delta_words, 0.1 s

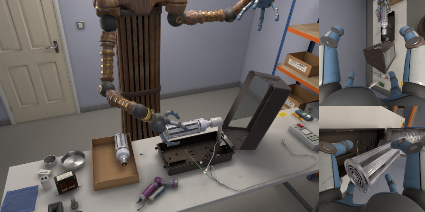R 102 959 1177, 73 64 22, 65 -56 -51, 147, tips 0 -83 179, 83 0 179, 0 83 179, -84 0 179. L 595 390 1551, -32 69 -64, -82 13 55, 195, tips 0 110 179, 110 0 179, 0 -110 179, -110 0 179. Camera 1197, 0 55 83, 100 -1 0

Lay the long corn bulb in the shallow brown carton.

R right 10 up 1 away 3 tipaway 3 ccw 1 tipleft 11t500500500i500500500m500500500r500500500 L away 1
